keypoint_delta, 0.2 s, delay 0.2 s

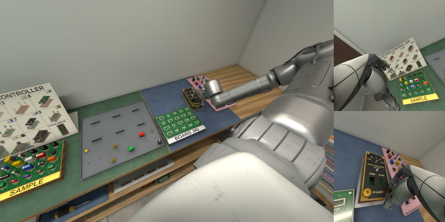R 241 581 596, 0 100 0, 27 0 96, 6, tips 17 35 122, 18 66 124, 7 48 68, -11 46 60. L -600 221 109, 0 100 0, 63 0 -77, 104, tips 9 10 133, 25 -112 135, 6 -113 135, -11 -113 131. Base. Head -39 48. Camera 638, 0 75 66, 100 0 0

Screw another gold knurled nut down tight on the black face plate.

R501500500497500490502500508t499493500i499508500m500499505r500499504 L500500500501499500501499500 B500500500 E501500
